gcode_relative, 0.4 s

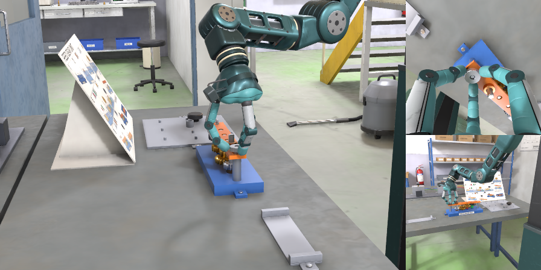R 546 98 96, 1 0 -100, 2 -100 0, 27, tips 0 -23 152, 18 10 150, -19 11 152. Camera 1050 1047 429, -40 -87 -28, -91 42 -2

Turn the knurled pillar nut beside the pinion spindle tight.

G91 G1 X0.4 Y-0.2 Z0.6 A-0.2 B0.2 C22.0 S26.4
